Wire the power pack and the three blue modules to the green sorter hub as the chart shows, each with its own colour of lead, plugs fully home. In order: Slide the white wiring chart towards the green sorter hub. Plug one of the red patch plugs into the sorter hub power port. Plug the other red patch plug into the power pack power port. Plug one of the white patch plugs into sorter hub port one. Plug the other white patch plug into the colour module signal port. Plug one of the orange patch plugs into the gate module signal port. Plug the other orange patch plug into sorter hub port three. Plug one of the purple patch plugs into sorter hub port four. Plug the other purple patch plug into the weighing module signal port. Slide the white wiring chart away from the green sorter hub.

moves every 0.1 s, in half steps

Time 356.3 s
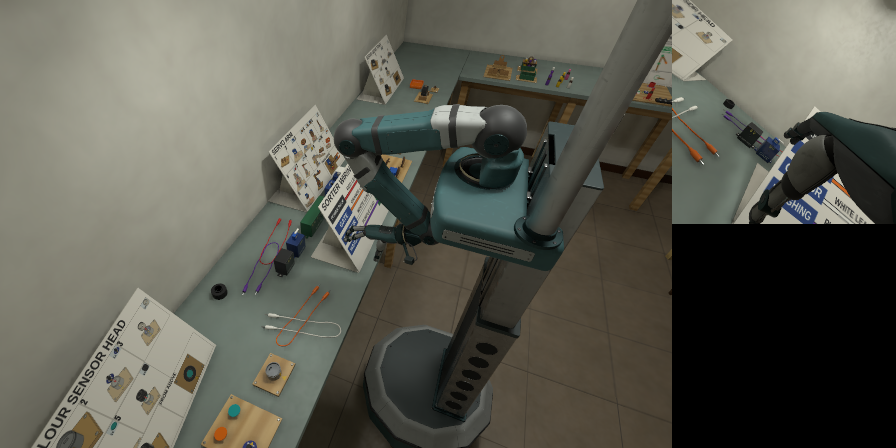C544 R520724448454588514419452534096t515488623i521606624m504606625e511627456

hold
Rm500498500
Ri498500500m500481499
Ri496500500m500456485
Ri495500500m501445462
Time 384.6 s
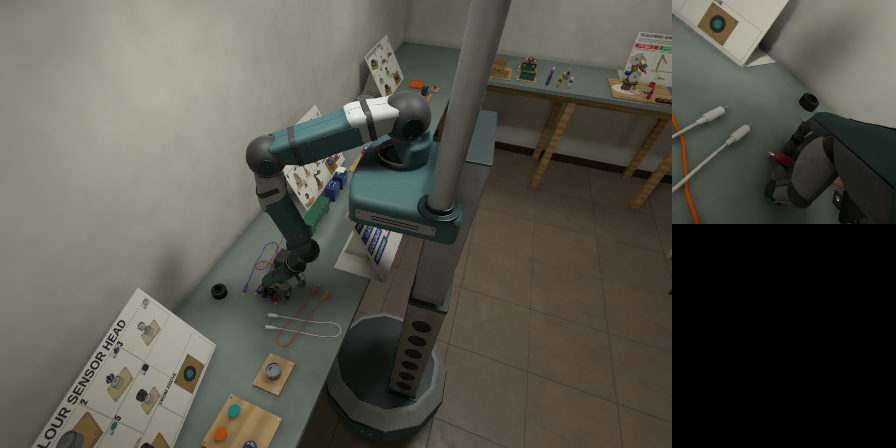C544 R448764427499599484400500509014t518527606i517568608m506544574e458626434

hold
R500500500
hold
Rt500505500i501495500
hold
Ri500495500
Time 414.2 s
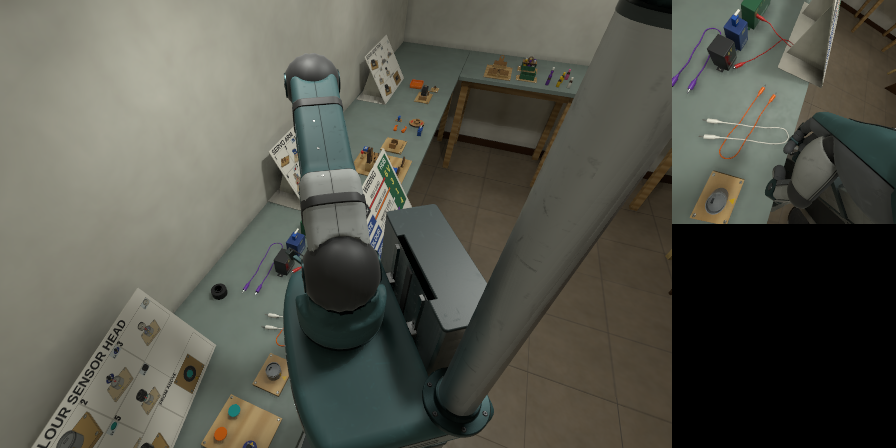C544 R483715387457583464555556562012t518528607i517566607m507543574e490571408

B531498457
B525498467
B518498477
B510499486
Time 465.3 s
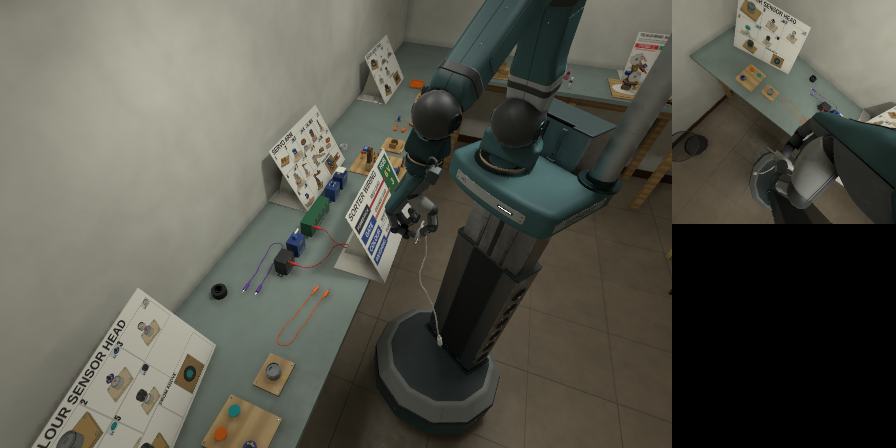C544 R537631373547582466425557534000t518535606i519555607m507545563e593522431

B517499419
B517499421
B516499424
B515499429
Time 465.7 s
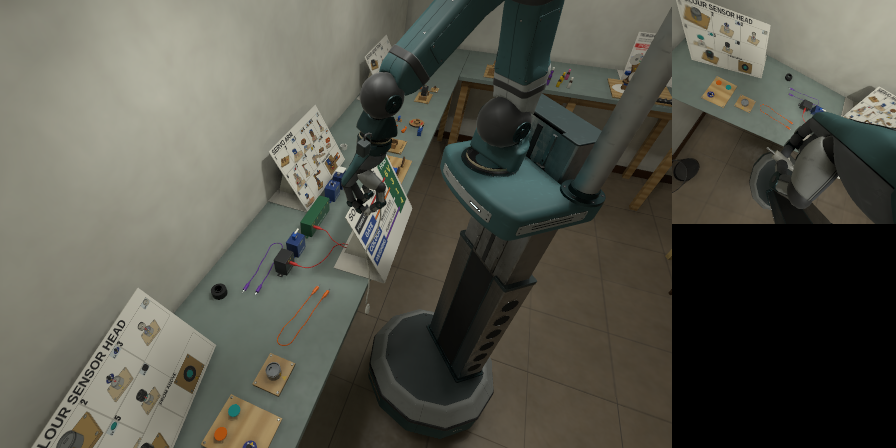C544 R516631390538582456435557551000t518535606i519555607m507545563e584522434

B514499435
B512499443
B510499451
B508499461
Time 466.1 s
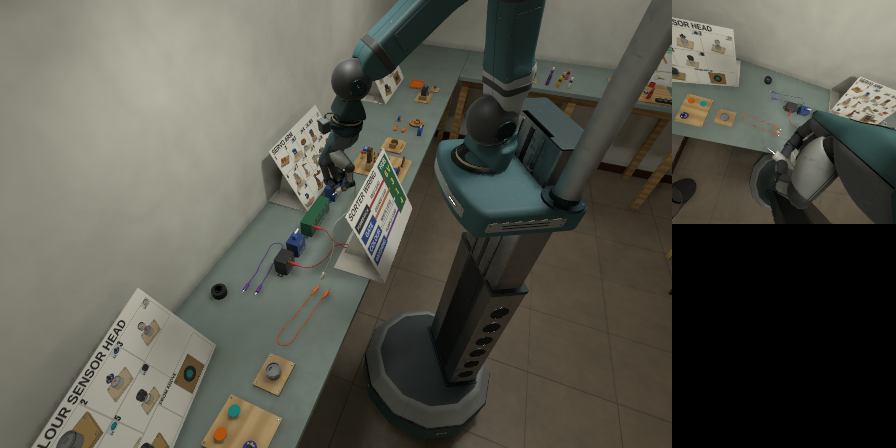C544 R503631407529582450445557561000t518535606i519555607m507545563e577522438

R502500499 B506499471
Rt503518492i505480480 B504499482
hold
R501498497
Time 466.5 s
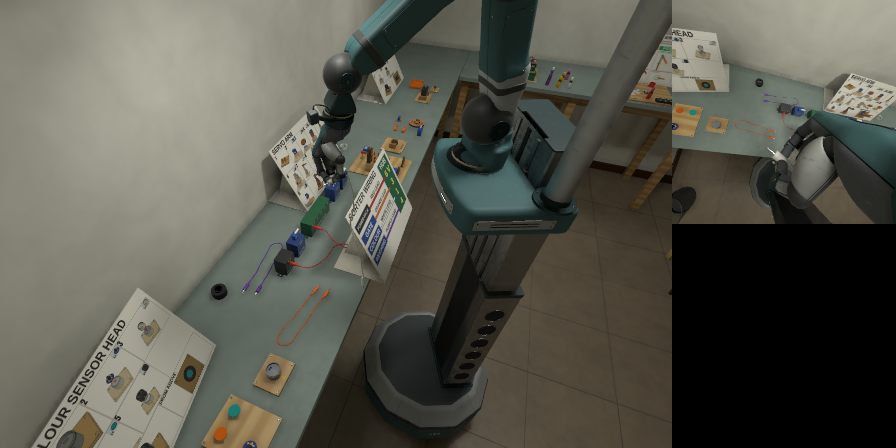C544 R499631413526582449449557564000t518535606i519555607m507545563e575522439

hold
hold
hold
hold
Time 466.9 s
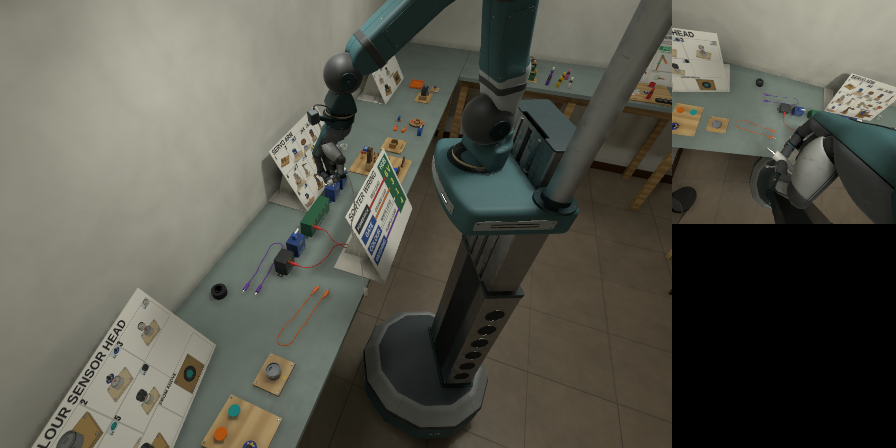C544 R499630412526582449449557564000t518535606i519555607m507545563e575522439

B500500500
hold
hold
hold
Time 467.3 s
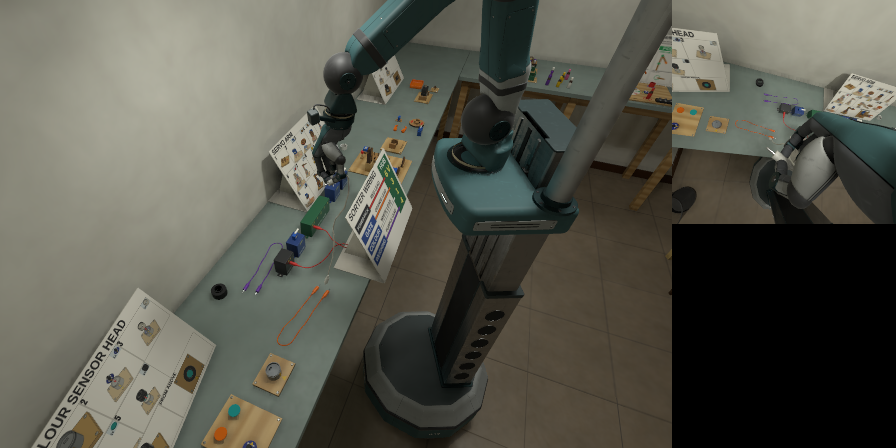C544 R499630412526582449449557564000t518535606i519555607m507545563e575522439

hold
hold
hold
hold
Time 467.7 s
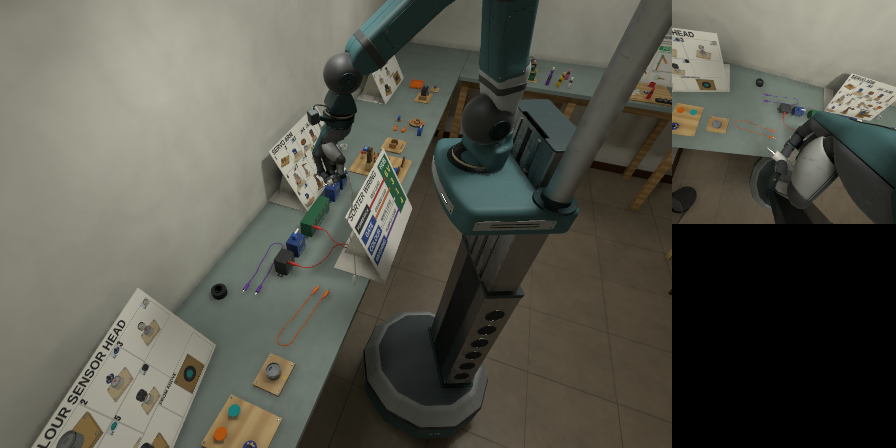C544 R499630412526582449449557564000t518535606i519555607m507545563e575522439

hold
hold
hold
hold
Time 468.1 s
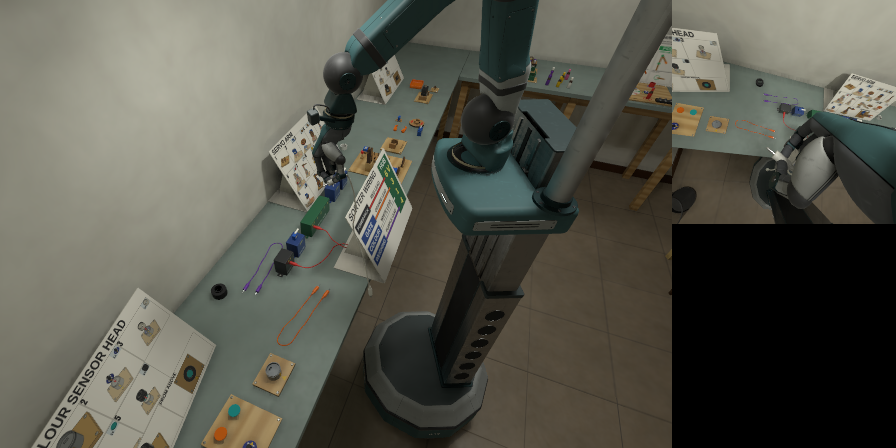C544 R499630412526582449449557564000t518535606i519555607m507545563e575522439

hold
hold
hold
hold
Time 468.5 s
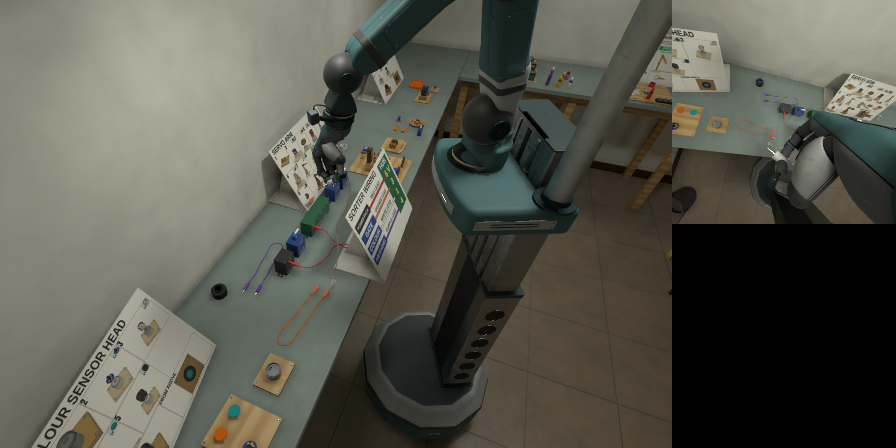C544 R499630412526582449449557564000t518535606i519555607m507545563e575522439

hold
hold
hold
hold
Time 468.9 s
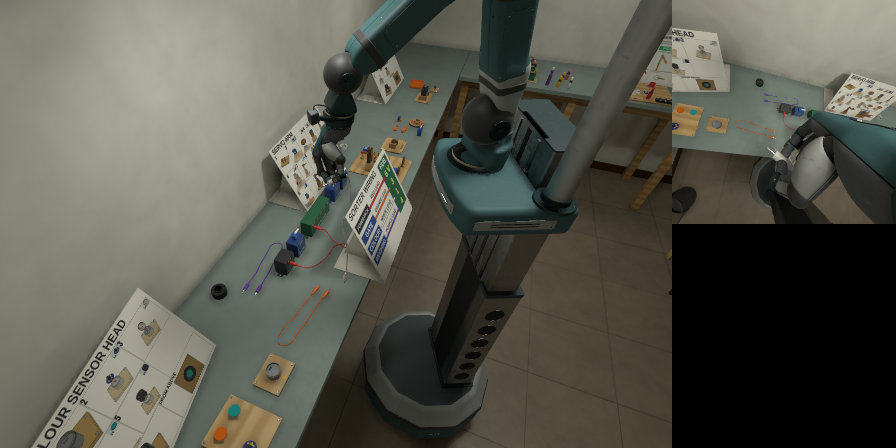C544 R499630412526582449449557564000t518535606i519555607m507545563e575522439

hold
hold
hold
hold
